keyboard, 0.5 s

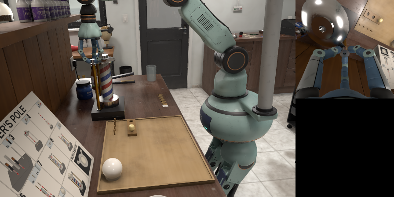R -239 213 956, -1 100 0, -2 0 -100, 19, tips 0 -18 146, 15 9 146, -15 9 146. Base. Camera 494, -1 39 92, 100 3 0

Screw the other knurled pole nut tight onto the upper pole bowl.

> r1 e60 x15
